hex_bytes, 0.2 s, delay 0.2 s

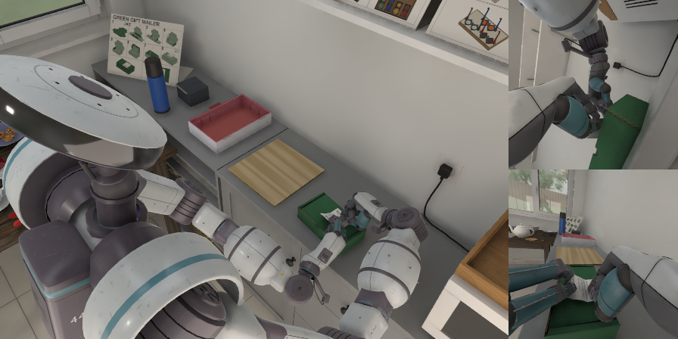R 292 1086 894, -47 85 21, -17 -32 93, 0, tips 30 55 100, 26 60 154, 9 54 93. L 244 1068 844, 20 24 95, -56 82 -9, 0, tips 23 -46 153, 30 -66 155, 6 -68 154. Base. Camera 1958, -1 69 72, 100 1 0

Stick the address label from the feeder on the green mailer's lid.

800800800800800800FFF8008008008008008008008008007F27FA7FB800800800DC17F886280680079D8008007B4800800800800
